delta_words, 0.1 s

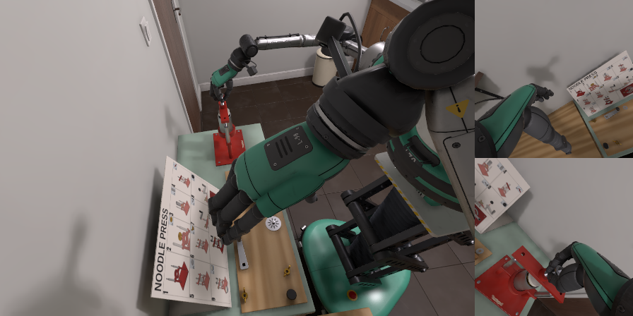R -106 552 796, -9 99 12, -96 -5 -29, 1, tips 15 40 123, 23 50 125, 6 62 127, -10 43 56, -21 40 53. L 15 276 156, 0 100 0, 99 0 17, 96, tips 15 12 123, 21 -106 124, 4 -106 125, -13 -107 122, -28 -104 102. Base. Camera 837, -7 75 65, 100 9 0

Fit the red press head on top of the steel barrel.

R right 1 down 4 tipaway 0 close 1t500513495i499497499m500490496r500500500l501500500 L right 1 B500500500
